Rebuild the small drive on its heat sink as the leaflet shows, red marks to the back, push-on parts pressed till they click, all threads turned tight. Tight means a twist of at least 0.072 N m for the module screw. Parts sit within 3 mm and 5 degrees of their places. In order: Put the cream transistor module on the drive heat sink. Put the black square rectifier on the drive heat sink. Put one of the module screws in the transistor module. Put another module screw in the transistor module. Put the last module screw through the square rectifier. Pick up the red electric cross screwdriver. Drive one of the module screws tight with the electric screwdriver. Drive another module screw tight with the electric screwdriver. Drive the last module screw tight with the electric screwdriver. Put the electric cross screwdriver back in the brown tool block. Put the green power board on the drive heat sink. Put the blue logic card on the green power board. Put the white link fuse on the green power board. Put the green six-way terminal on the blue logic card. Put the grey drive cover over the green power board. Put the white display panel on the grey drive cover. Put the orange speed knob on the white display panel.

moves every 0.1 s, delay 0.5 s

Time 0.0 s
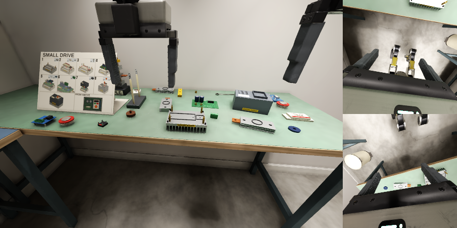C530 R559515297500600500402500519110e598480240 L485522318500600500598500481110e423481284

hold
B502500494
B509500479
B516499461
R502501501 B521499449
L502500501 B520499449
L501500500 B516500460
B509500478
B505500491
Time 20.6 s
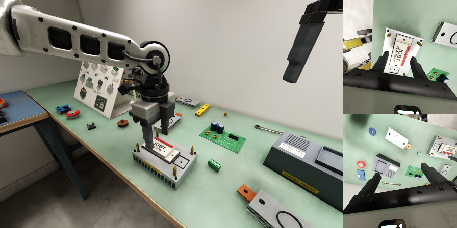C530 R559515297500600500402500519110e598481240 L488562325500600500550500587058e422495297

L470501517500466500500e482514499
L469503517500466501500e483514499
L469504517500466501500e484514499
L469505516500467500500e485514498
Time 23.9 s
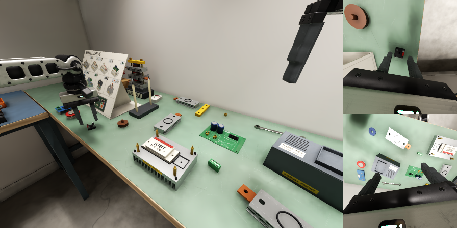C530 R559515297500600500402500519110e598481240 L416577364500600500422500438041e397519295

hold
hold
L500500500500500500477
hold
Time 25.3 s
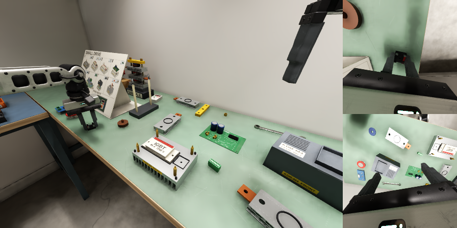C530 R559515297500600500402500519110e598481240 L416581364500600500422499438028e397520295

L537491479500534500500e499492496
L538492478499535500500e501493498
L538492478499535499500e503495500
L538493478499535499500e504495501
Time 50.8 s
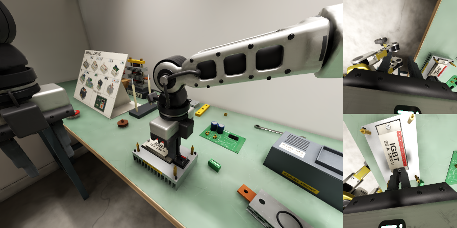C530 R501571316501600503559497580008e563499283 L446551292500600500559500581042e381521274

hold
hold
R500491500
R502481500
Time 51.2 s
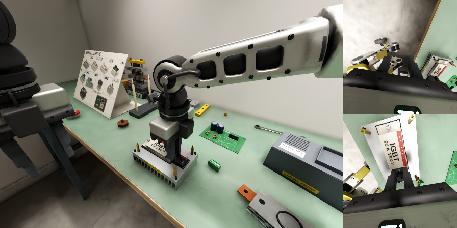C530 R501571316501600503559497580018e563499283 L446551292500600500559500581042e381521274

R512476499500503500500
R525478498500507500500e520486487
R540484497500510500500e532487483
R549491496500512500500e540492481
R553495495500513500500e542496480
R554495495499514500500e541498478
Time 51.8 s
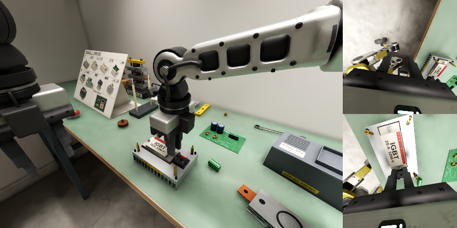C530 R503565315501600503561497579018e565497281 L446551292500600500559500581042e381521274

R554495495499514500500e539500476
R554496495499514500500e537502474
R554495495500514500500e535504473
R553495496500514500500e532505473
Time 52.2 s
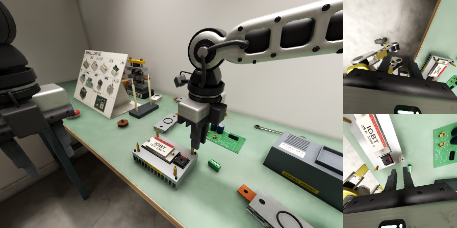C530 R522560314502600503573497568018e581493273 L446551292500600500559500581042e381521274

R553495496500513500500
R554495495499513500500
R554495495499513500500
R554495496500514499500
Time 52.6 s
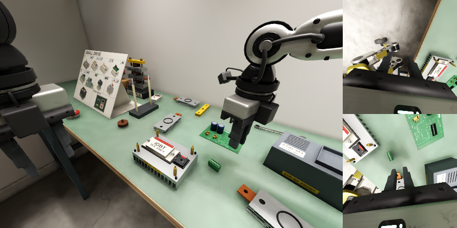C530 R546558312501600502586498551018e597494262 L446551292500600500559500581042e381521274

R553495496500514499500
R553495496499513500500
R554497496499513500500
R554498495500514500500
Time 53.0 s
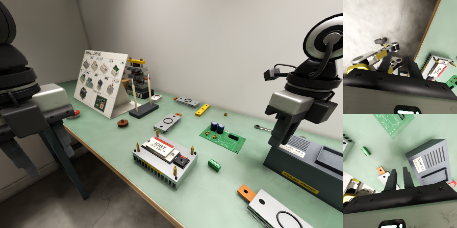C530 R569556310501600501594499534018e610498250 L446551292500600500559500581042e381521274

R553501495500514500500
R553505496500514500500
R553511496500514499500
R552514496500514499500e509519493
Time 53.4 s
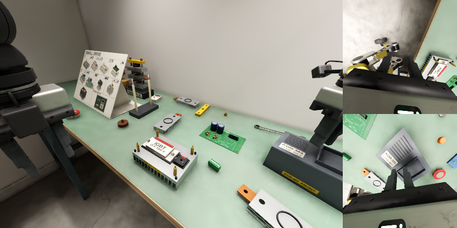C530 R592554308501600500599499514018e618504241 L446551292500600500559500581042e381521274

R551517496500514500500
R549519496500513500500
R545519496500512500500
R540518497500511500500
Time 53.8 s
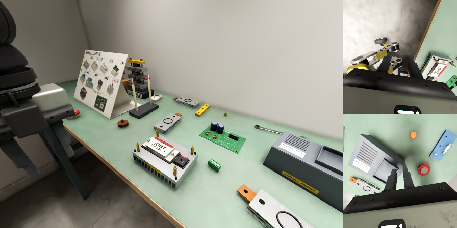C530 R614556306500600500600500493018e622510235 L446551292500600500559500581042e381521274

R530518498500508499500e503512503
R519518498500505499500e502509500
R509515499e502507501
R502511500e501503499
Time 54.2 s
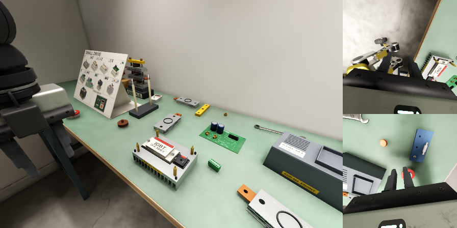C530 R635563304499600500596501474018e625517233 L446551292500600500559500581042e381521274

Re501502500
hold
R500500501
hold
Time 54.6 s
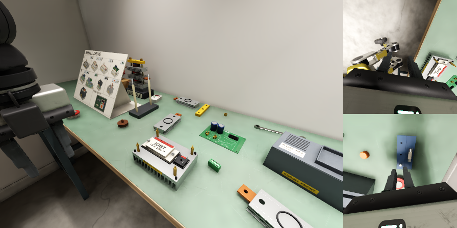C530 R644571303500600500594500465018e626521234 L446551292500600500559500581042e381521274

R500501500
R500505500
R500510500
R500513500
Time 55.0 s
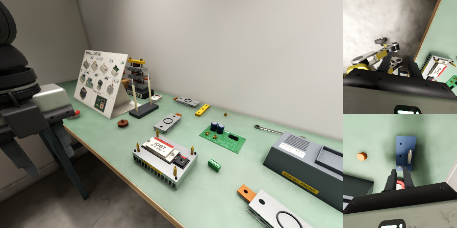C530 R644572304500600500594500466018e626521234 L446551292500600500559500581042e381521274

R500513500
R500510501
R500507500e501506500
Re501505499
R500501500
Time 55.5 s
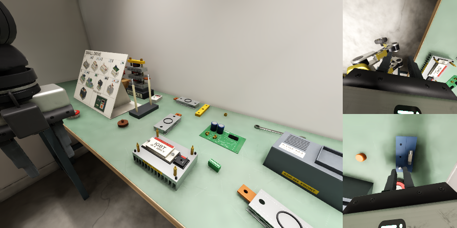C530 R644575304500600500594500466018e626523234 L446551292500600500559500581042e381521274

hold
hold
R500500500500500500482
hold
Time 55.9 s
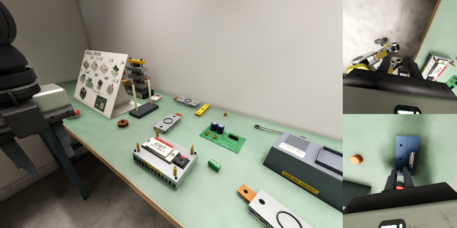C530 R644579304500600500594500466018e627524233 L446551292500600500559500581042e381520274

hold
hold
hold
hold
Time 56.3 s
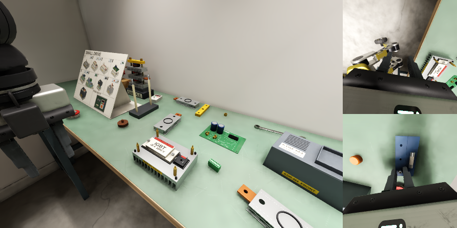C530 R644579304500600500594500466008e627525234 L446551292500600500559500581042e381521274

R500491500
R499480500
R494470500500499500500
R486466501500496500500
R472467502500492500500
R459471503499488500500
R452474503499486500500
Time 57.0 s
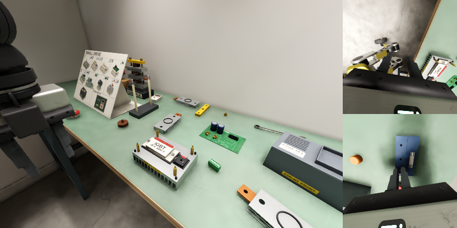C530 R644577304500600500594500466008e626524234 L446551292500600500559500581042e381521274

R451476503500486501500
R450479503500486501500e495487506
R448483503500486501500e493485509
R447488503500485500500
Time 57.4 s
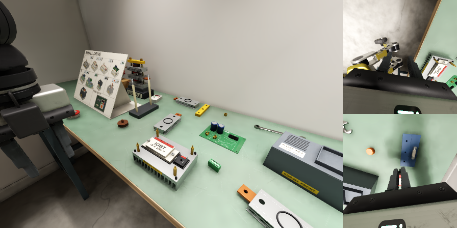C530 R636563304500600500596500473008e626520234 L446551292500600500559500581042e381521274

R446493503500485500500
R446498503500486501500
R445502504500486501500
R446504504500486501500e487488521
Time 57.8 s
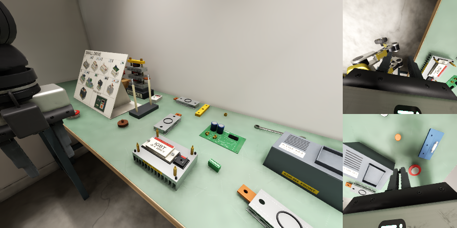C530 R614553306500600500600500494008e623515236 L446551292500600500559500581042e381521274

R446505504500486500500e484486523
R446505503500486500500
R445505503500486501500
R445505503500486501500
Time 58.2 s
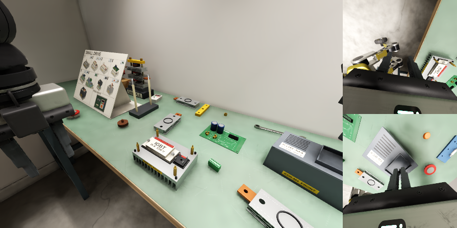C530 R592551307500600500599500516008e620510243 L446550292500600500559500581042e381520274

R446505504500486501500
R446505504500486501500e470490528
R446505504500486500500
R445505503500486500500
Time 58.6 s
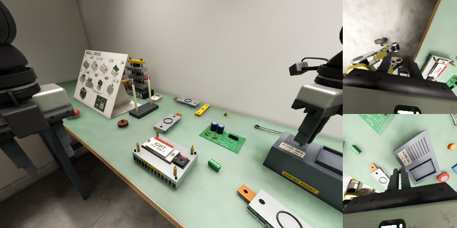C530 R568553308501600500593499536008e612505254 L446551292500600500559500581042e381521274

R445505503500486501500
R446505504501486501500
R447505503501486500500
R451507503500487500500
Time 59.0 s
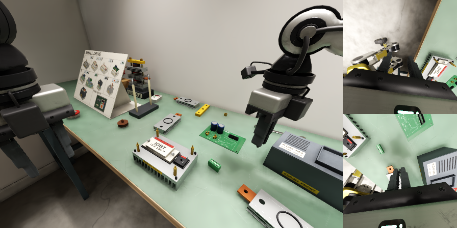C530 R545555310500600500584500555008e599501267 L446551292500600500559500581042e381521274

R457509503500489501500e464501515
R473516502500493501500e478504510
R488521501
R497520500
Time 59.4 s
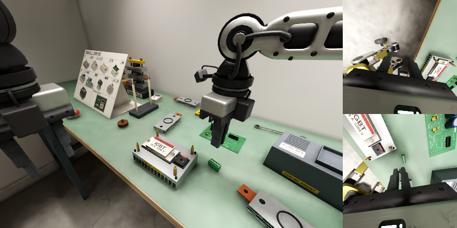C530 R521557311500600500570500571008e582500278 L446550292500600500559500581042e381520274

R499513500
R501506500
R501503500
hold
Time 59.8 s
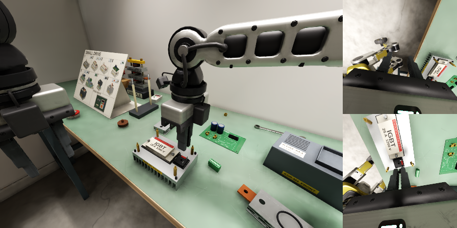C530 R506562312500600500560500580008e572503283 L446551292500600500559500581042e381521274

hold
R500501500499500501500
R500503500498500502500
R500505501
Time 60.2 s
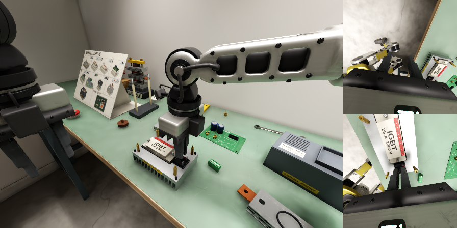C530 R506567312500600500560500580008e572504284 L446551292500600500559500581042e381521274

R500505501
R500503500
hold
hold
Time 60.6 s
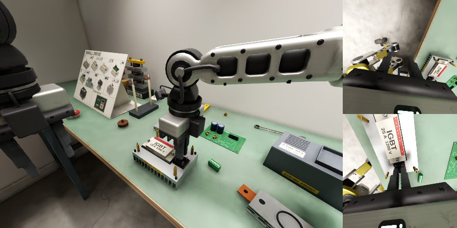C530 R506568312499600499560502580008e573505284 L446551292500600500559500581042e381521274

R500500500499500500510
hold
R500501500500500500500
hold
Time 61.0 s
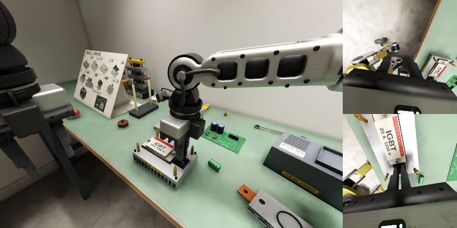C530 R506569312498600498560503580008e573506284 L446551292500600500559500581042e381521274

hold
hold
R500491500
R502481500
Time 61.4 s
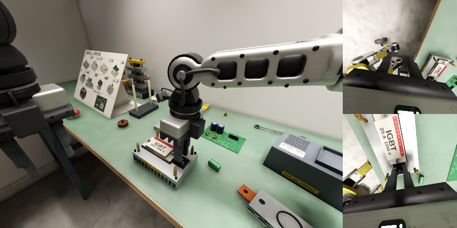C530 R506569312498600498560503580018e573506285 L446551292500600500559500581042e381521274

R516476500
R532478499
R545482498
R552486498
R555488498500500499500
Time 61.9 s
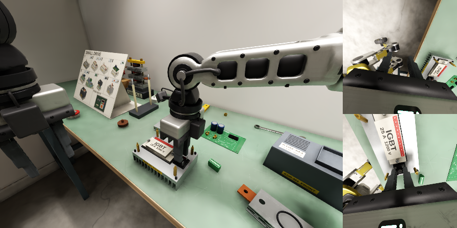C530 R506567312498600498560503580018e573505284 L446551292500600500559500581042e381521274

R555488498e537500474
R554488498e534501473
R554488498500500499500e532504473
R555489499501500499500e530506473
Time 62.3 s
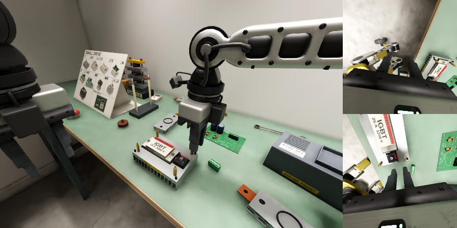C530 R521558312498600498560503580018e588503277 L446551292500600500559500581042e381521274

R555489499e527507473
R555488498e523508475
R554488498e520508476
R554488499e517507477
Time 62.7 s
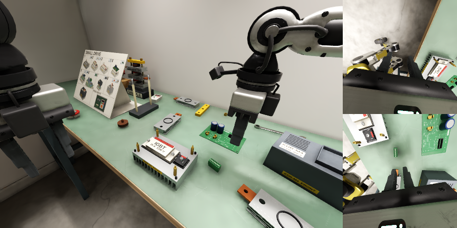C530 R544553311498600498560502580018e603504265 L446551292500600500559500581042e381521274

R554489499500500499500
R551489499
R546490499501500499500
R538492499
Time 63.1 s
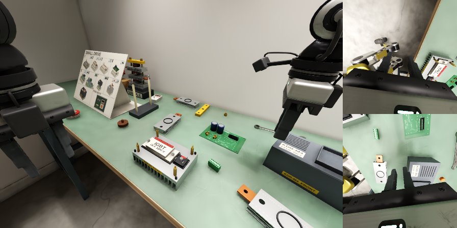C530 R567548310499600499560502580018e614508254 L446551292500600500559500581042e381521274

R530493499
R521495499
R513497499
R506499500
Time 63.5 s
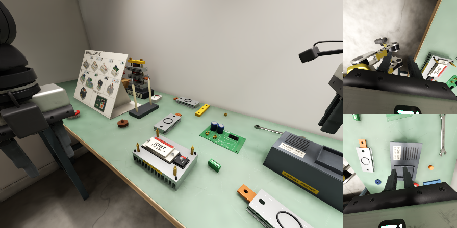C530 R590543310499600499560501580018e619511246 L446551292500600500559500581042e381521274

hold
R500500500
hold
hold
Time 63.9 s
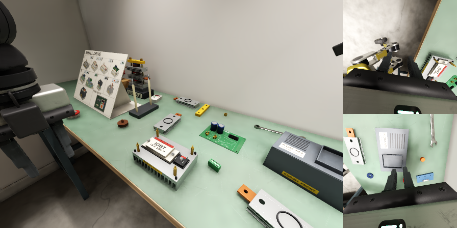C530 R601541309499600500560500580018e620512244 L446551292500600500559500581042e381521274

R500497500e499494499 L500497500
R500492500e499489499 L500492500e500492500
R500486500e500485500 L500486500e500486500
R500481500e500481500 L500481500e500481500
R500477500e499478501 L500477500e500478500
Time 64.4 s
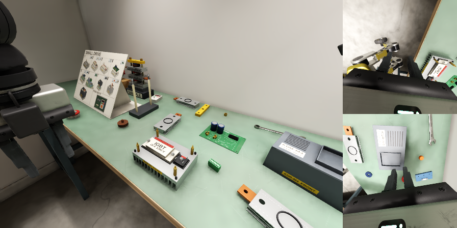C530 R602541309500600500560500580018e620512244 L446551292500600500559500581042e381521274

R500474500e499477501 L500474500e501477501
R500475500e499478501 L500475500e501477501
R500478500e500479501 L500478500e500479500
R500479500e500479500 L500479500e500479500
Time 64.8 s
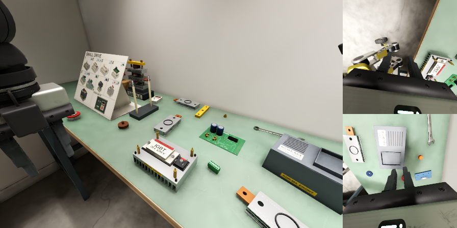C530 R602540309500600500560500580018e620510244 L446550292500600500559500581042e381519274

R500481500e500479500 L500481500e500480500
R499480500e500479500 L500480500e500480500
R500481500e500480500 L500481500e500480500
R500479500e500480501 L500480500e500479500
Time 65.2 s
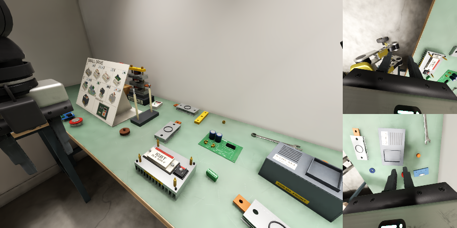C530 R603539309500600500560500580018e620509244 L446549292500600500559500581042e381519274

R500479500e500479500 L500479500e500479500
R500479500e500478500 L500478500e500479500
R500479500e500479500 L500479500e500479500
R500480500e500480500 L500480500e500479500
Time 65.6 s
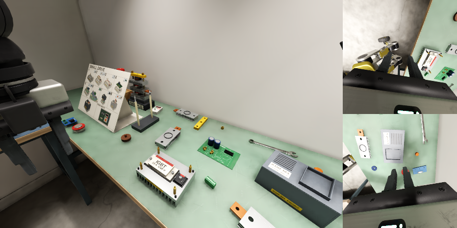C530 R602539309500600500560500580018e620509244 L446549292500600500559500581042e381519274

R500481500e500480500 L500481500e500480500
R500481500e500480500 L500481500e500480500
R500480500e500480500 L500480500e500480500
R500480500e500480500 L500480500e500480500
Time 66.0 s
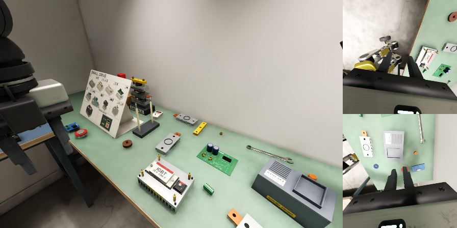C530 R602539309500600500560500580018e620509244 L446549292500600500559500581042e381519274

R500482500e500480500 L500481500e500480500
R500485500e501482499 L500485500e499482499
R500491500e501487499 L500491500e499488499
R500496500e501495500 Le499495499
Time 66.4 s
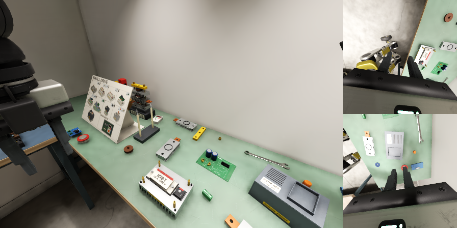C530 R602539309500600500560500580018e620509244 L446549292500600500559500581042e381519274

hold
hold
hold
B499500503
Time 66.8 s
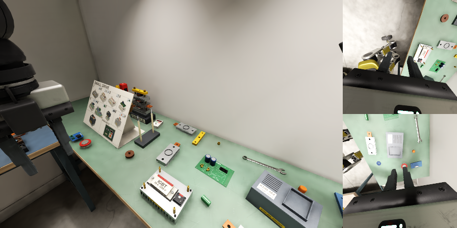C530 R602540309500600500560500580018e620510244 L446550292500600500559500581042e381520274

B498500509
B496500518
B495500528
R499500501 B493500538
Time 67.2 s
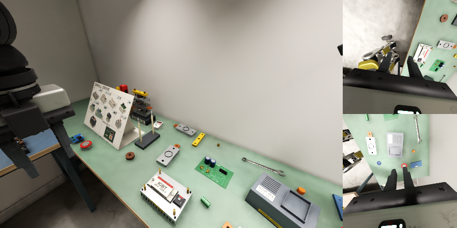C530 R602541309500600500560500580018e620511244 L446551292500600500559500581042e381521274

L499500500 B491500547
B489499554
L499499499 B487499561
B486499567
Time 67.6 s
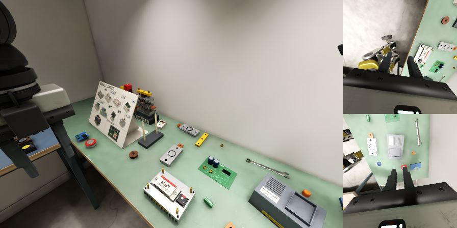C530 R602541309499600500560500580018e620511242 L446551292500600500559500581042e382521276

B486499572
R499499500 B485499576
L500500500 B484499579
R499500500 B484499582
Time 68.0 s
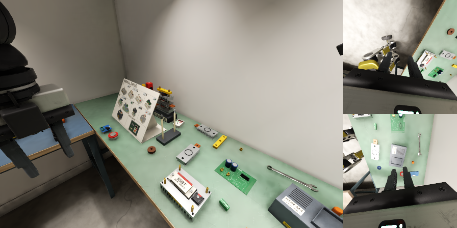C530 R602541309500600500560500580018e620511244 L446551292500600500559500581042e381521273

B484499583
L500500500 B484499583
B484499581
B484498578
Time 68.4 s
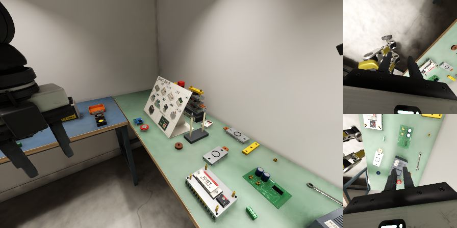C530 R602541309500600500560500580018e620511244 L446551292500600500559500581042e380521273

B484499575
B486499570
B487499565
R501500500 B489499558
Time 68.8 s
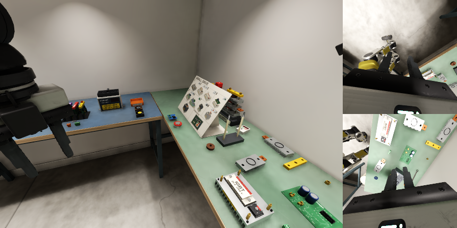C530 R602541309500600500560500580018e620511244 L446551292500600500559500581042e381521273

L501500500 B490500551
B492500543
B493500534
R501500500 B495500525
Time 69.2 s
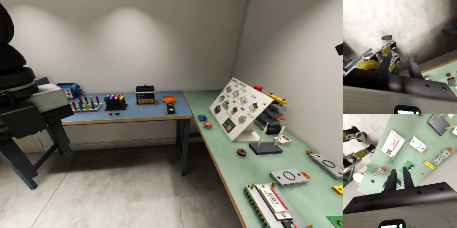C530 R602541309500600500560500580018e621511242 L446551291500600500559500581042e382521276

R501500499 L501500500 B497500516
R501500499 L501500501
B503500501
R501500500 B511500499
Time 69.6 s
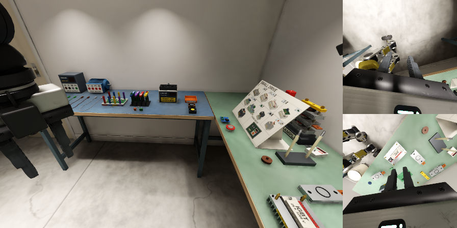C530 R602541309500600500560500580018e620511243 L446551292500600500559500581042e381521275

B519500499
B528500499
B535500499
B542500499
